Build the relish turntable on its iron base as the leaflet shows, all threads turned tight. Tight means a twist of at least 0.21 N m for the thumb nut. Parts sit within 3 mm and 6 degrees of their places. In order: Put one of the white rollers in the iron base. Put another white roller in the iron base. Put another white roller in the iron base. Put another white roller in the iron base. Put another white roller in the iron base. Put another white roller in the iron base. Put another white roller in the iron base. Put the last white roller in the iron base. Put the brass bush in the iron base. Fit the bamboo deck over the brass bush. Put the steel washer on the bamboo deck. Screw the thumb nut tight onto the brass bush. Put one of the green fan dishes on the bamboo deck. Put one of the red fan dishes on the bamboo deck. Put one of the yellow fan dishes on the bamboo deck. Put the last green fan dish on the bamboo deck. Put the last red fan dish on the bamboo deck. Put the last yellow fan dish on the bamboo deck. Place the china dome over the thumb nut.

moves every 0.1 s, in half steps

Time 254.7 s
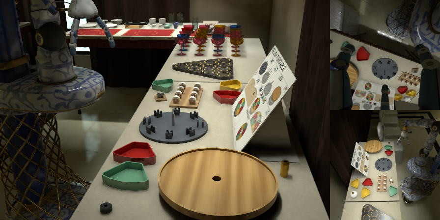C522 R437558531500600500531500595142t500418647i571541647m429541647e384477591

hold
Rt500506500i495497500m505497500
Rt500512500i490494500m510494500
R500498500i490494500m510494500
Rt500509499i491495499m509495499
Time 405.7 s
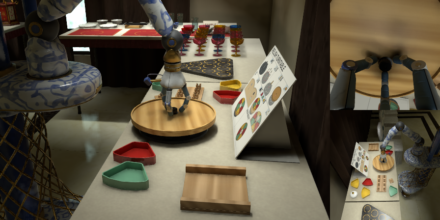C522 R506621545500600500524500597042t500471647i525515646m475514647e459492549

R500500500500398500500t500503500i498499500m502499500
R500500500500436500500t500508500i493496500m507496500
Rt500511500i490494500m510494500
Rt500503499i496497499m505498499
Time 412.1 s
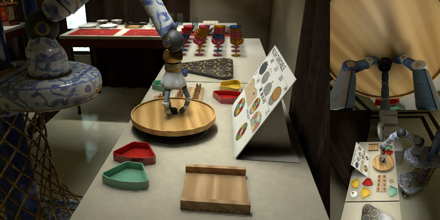C522 R507622545500600500558500418042t500472647i525514646m475515646e461497573

R498500500500394500500
R500498500502394500500e499488468
R500500498502394500500
R500500500500392500500
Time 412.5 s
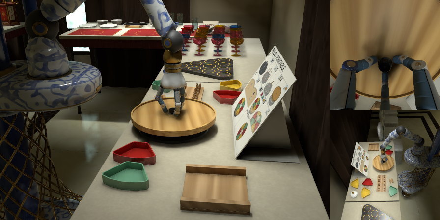C522 R506622545500600500599500485042t500472647i525514646m475515646e461494565

R500498500500394500500
R500498500500394500500
R498500500500394500500
R500500500500392500500
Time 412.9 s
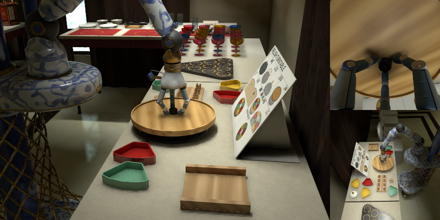C522 R506622545500600500579500561042t500472647i525514646m475515646e460493557

R500500500500392502500
R500500500502394502500
R498500500502394500500
R498498498500418500500t500506500i496498500m504497500
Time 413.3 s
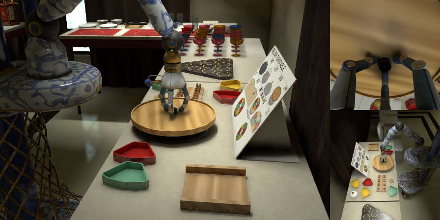C522 R506622545500600500512500599042t500472647i525514646m475515646e460492548

R500498500500460500500t500511500i491495500m509494500
Ri490495500m510494500
Rt500506500i496498500m504498500
Rt500502499
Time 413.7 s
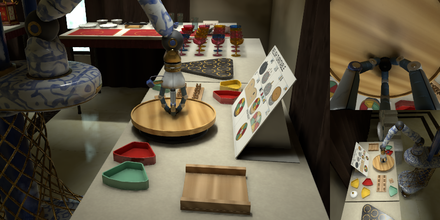C522 R506621545500600500503500600027t500479648i519511647m481511647e459492546

Rt500509496i491494495m510494495
Rt500517492i481489490m520488489
Rt500522488i475485484m526485483
R500500500500524500500i476486485m525486484e501500516
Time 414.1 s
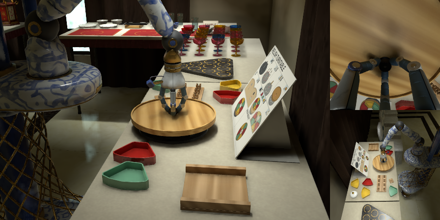C522 R506622545500600500503500600024t500480647i517510646m483510646e459492546

R500500500500568500500t500521489
R498500500500600500500m523485485
R498500500500608500500
R500500500498608500500
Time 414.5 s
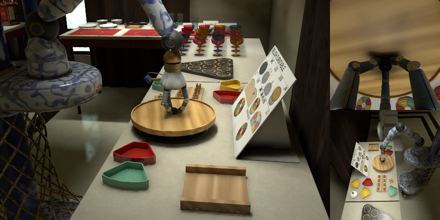C522 R506622545500600500570500572023t500481646i518509646m484511646e460492553

R500500502498608500500
R500500502500610500500
R500500500500610500500
R500500502500608500500i475489485m522483485
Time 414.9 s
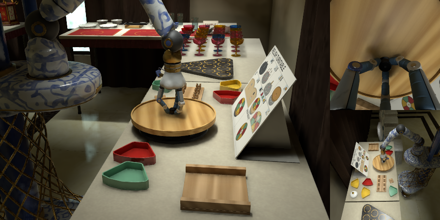C522 R506622545500600500600500498023t500481646i518509646m484511646e461493561

R502500502498608500500e503512546
R502500500498608500500
R502502500500608500500
R502502500500610500500
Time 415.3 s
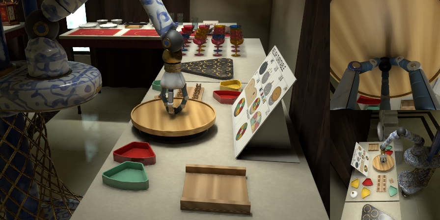C522 R506622545500600500567500426023t500481646i518509646m484510646e461496569

R502502500498610500500
R502502500498608500500e503520546
R502502500500608500500
R502502500500608500500
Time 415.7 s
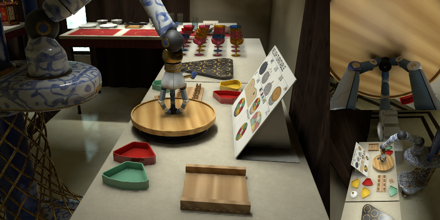C522 R506622545500600501492501400023t500481646i517509646m483510646e462500578

R502502500498610500500
R502502500498598500500
R502502500500576500500m522482484
R502502500500558500500
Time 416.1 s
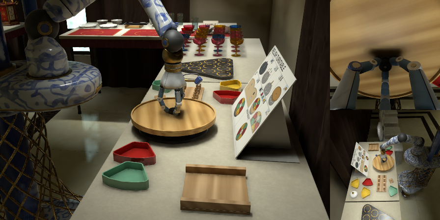C522 R507622545500600501432500426023t500481646i517510646m483510646e462503584

R502502500498550500500
R502502500498544500500e499514518
R502502498500540500500
R502502498500536500500
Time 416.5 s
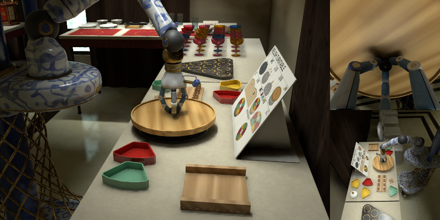C522 R507622545500600500414500449023t500482646i518509646m484511646e462506588

R502502498500532498500
R500502498500526498500
R502502498500522500500t500519490i474490485m520480485
R502500498500520500500
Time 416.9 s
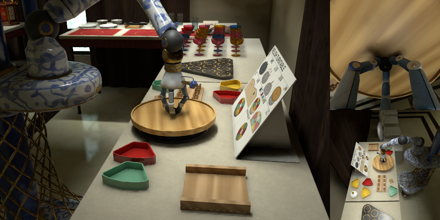C522 R507622545500600500405500469023t500482646i519508646m485512646e462507589

R502500498498518500500i473492485m519478485
R502502498498518500500
R502502498500516500500
R502502498500516500500
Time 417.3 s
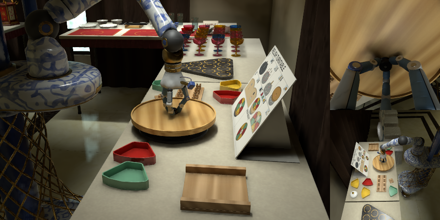C522 R507622545500600500402500481023t500482646i519508646m485513646e462507590

R502502498500516500500i472493484m518476484
R500502498500512500500
Rm517474484
Rt501519490i471494484
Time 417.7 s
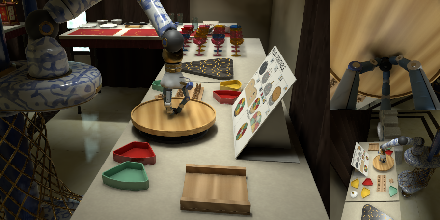C522 R507622545500600500401500487023t500482646i519508646m485512646e462508590

hold
hold
Rt500510496i485495494m511488493
Rt500499500i500499500m501500500
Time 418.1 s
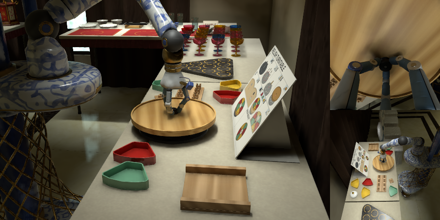C522 R507622545500600500401500487024t500481646i519508646m485512646e462508590

Ri501500500m499500500
Rt500498500i501501500m498500500
Rt500498500i501501500m498500500
Rt500497500i502502500m498500500
Rt500492500i505505500m493502500
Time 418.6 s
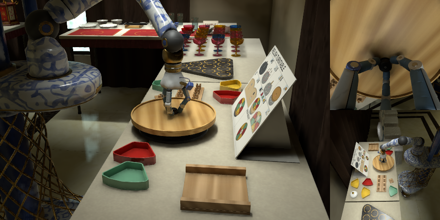C522 R507622545500600500401500488029t500478646i521509646m482514646e462508590

R500500500t500490500i504504500m491501500
Rt500493500i503504500
Rt500498500i501502500m497500500
R500488500
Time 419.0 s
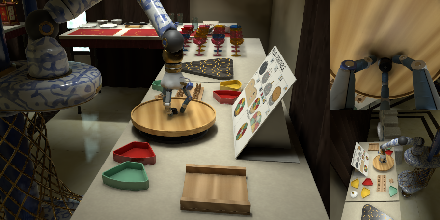C522 R507622545500600500401500488043t500470646i525514646m474515646e462508590

R500468500500498500500e487486508
R498462512500484500500t500494500i506504500m494503500
R497472531500460500500t500488500i511507500m489506500
R498486549500436500500t500483500i515509500m485508500
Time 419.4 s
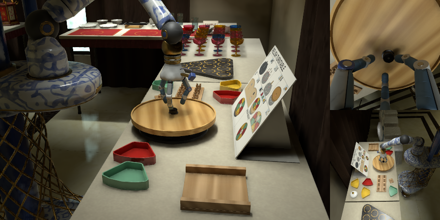C522 R507615550500600500405500467058t500463646i532518647m468519647e458504592

R496496561500420500500t500482500i516509500m484509500
R493502570500410502500t500482500i517509500m483509500
R493504572500408502500t500482500i517510500m483510500
R493504572500408500500t500482500i517510500m483510500e480486513
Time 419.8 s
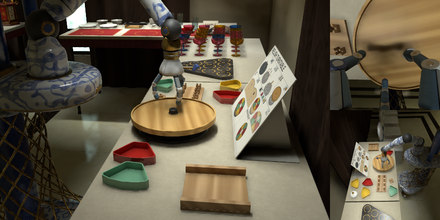C522 R506616565500600500446500416103t500441647i551529647m449529647e453499594

R493506570502408500500t500483500i516510500m484510500e482488513
R493506572502408500500t500487500
R495506572500408500500
R493506572500408500500
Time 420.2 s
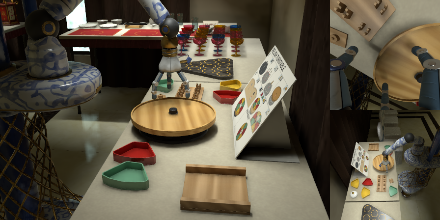C522 R504617578500600499505499400133t500425647i564537647m436537647e450496597

R493506570502408500500
R495504570502408502500
R495506570500408502500
R493506572500408500500
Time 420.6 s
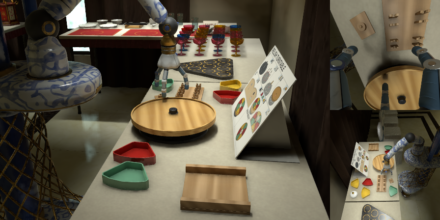C522 R503618594500600499568500427134t500425647i564537647m436538647e448496598

R493506572502408500500
R495506570502410500500
R495506570500410502500e500510512
R495506572500408502500e500512514
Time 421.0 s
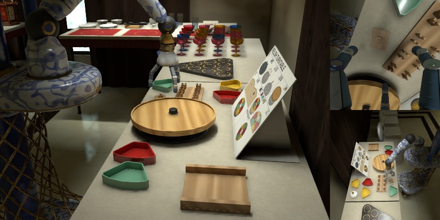C522 R502620612500600499600500497134t500425647i564537647m436538647e448497600

R493506572502408500500e504512510
R493506570502408500500e505514507
R495504570502408500500
R495504572502410500500
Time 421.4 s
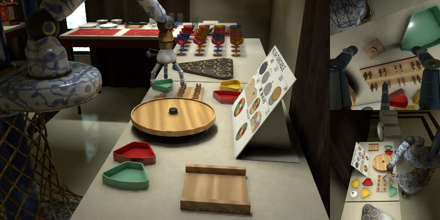C522 R501621625500600500583500555134t500425647i564537647m436538647e449500602

R495506572500410500500
R493506570500408500500
R493506570502408500500
R493508570502408502500
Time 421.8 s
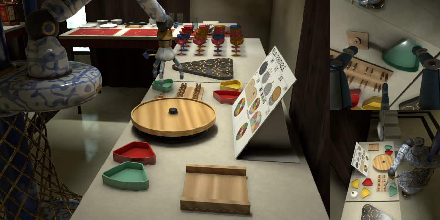C522 R500622643500600500520500598134t500425647i564537647m436538647e451506604

R495510570500410500500
R496514561500422500500
R495520545502442500500
R498516527502466500500
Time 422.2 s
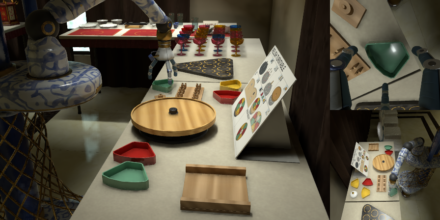C522 R499626655500600500469500595134t500425647i564537647m436538647e454514607

R500508512502486500500
hold
hold
R500498498
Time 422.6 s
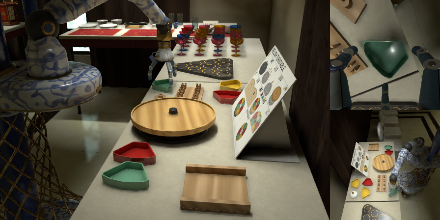C522 R499627655500600500465500594134t500425647i564537647m436538647e454516608

R500506498500500500500
R500522498
R500534500
R500536500e500524512
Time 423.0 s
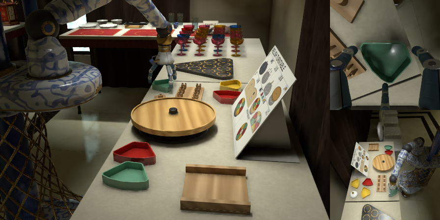C522 R499632655500600500465500594134t500425647i564537647m436538647e455518608

R500528498
R500512500
hold
hold
Rt500506500i496497500m504497500
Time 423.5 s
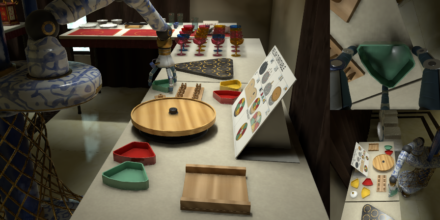C522 R499634655500600500465500594134t500425647i564537647m436538647e455521609

Rt500512500i491495500m509494500
Rt500512500i491494500m509494500
R500500500t500508500i491495500m509495500
Rt500497501i497498501m502499501
Rt500503502i489493502m509495502
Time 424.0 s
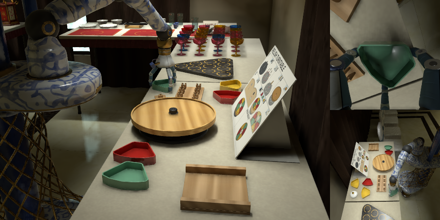C522 R499634655500600500465500594120t500432647i559534647m442533647e455521610

Rt500510502i482489502m517492502
Rt500512501i481489501m518492501
hold
Ri481490501
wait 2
R499476494500504500500i481489501m517494501
R497452482500514500500
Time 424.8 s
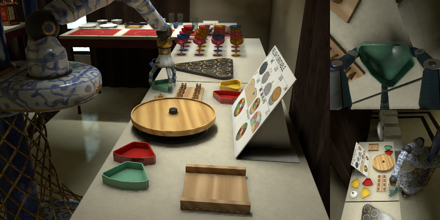C522 R499634655500600500466500594117t500434647i559533647m443531647e455519609

R492442453500538500500
R486448423500562500500
R483462406500580502500
R482474398500588502500
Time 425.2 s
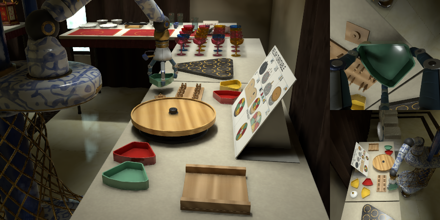C522 R497623643501600501499499600117t500434647i559533647m444532647e451503602

R483482395498588502500
R483486395498588502500
R481488396498588502500
R481488396498588500500
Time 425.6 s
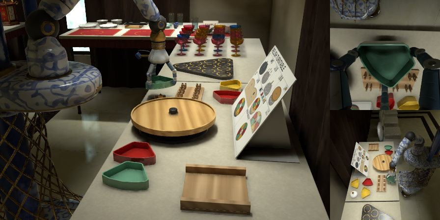C522 R492619618500600501568499573117t500433647i559533647m444532647e447492595

R483486395500588500500m517495501
R482486398500588502500e486470474
R481486396498588502500
R484486397498588500500
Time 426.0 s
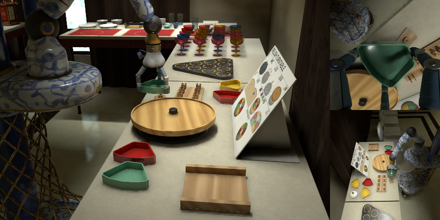C522 R488616595501600501599499515117t500434647i559533647m444532647e444485589

R481488396498586500500
R482488398500586500500
R482486398500588500500
R484486397498588500500
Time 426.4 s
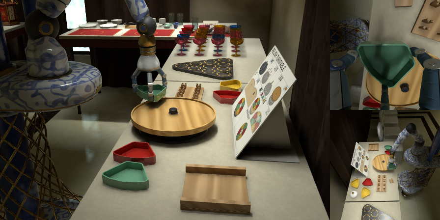C522 R484614573502600501587499450117t500434647i559533647m444532647e442481580

R484488399498584502500
R483490406500580502500
R485490421498566500500
R489492445498546500500
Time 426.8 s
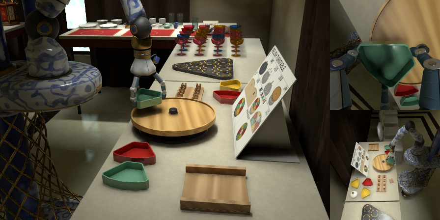C522 R480611553501600501544500410117t500434647i559533647m444532647e443479574

R496496472498524500500
hold
hold
hold
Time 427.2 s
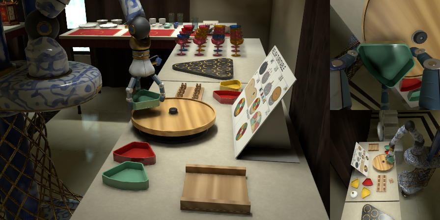C522 R480611549501600500534500406117t500434647i559533647m444532647e443479573

R496506503
R495514505500500500500
R496520503t501509501i480489502m517495501
R498522500
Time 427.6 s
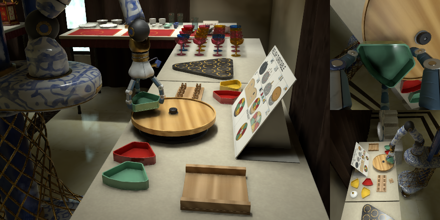C522 R479614550501600500534499406117t500434647i559533647m444532647e445480573

R500520500
R502516502t501509501i478488501m516495501
R504512499t501509501
R506508499t501509501
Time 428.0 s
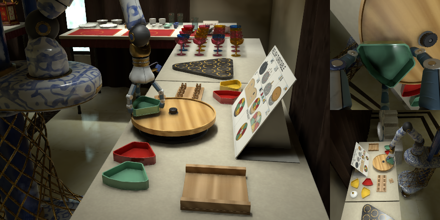C522 R479618550501600500534499406117t500434647i559533647m444532647e448483572

R504508499t501509501i479489502e507508505
R500510500t501509501
R498510500t501509501
R498510500t501507501i484492502m512496501
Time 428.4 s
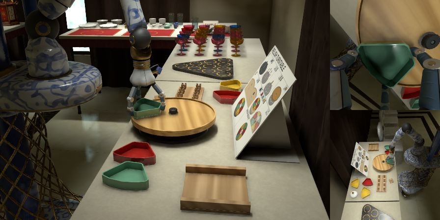C522 R480620550501600500534499406117t500434647i559533647m444532647e450484572

R498506500t500502501i495497501m504499501
Rt500499500i501500500m499500500
Rt500499500i501501500m499501500
Rt500498500i501501500m498501500
Rt500497500i501501500m498502500
Rt500494500i504502500m495503500
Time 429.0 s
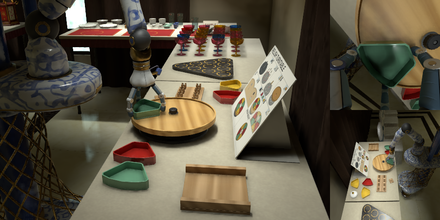C522 R479621550501600500534499406123t500431648i562534647m442534647e451485572

Ri504503500m495503500
Rt500497499i502502500m495503499
Ri499501500
hold
hold
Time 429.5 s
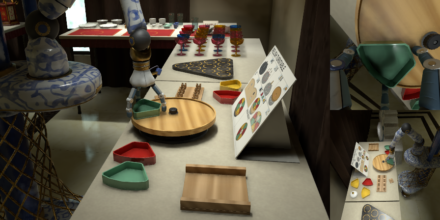C522 R479621550501600500534499406132t500426647i564537647m436537647e451485572

R500480500
R499462496t500499500i501500500m499500500
R497460482500488500500
R498470464500474500500
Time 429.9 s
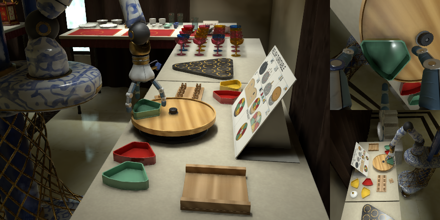C522 R479615548502600500537499407133t500425647i565537647m436537647e446481572

R498482434500452500500
R496490410500434502500
R496496395500424502500
R495500389500420500500
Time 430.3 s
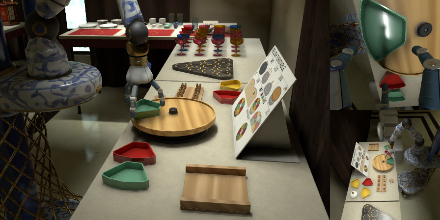C522 R478612530501600501574500433134t500425647i565537647m435537647e446479557

R493502390500418500500
R495504389500418500500
R495508389498420500500
R493518392498422500500
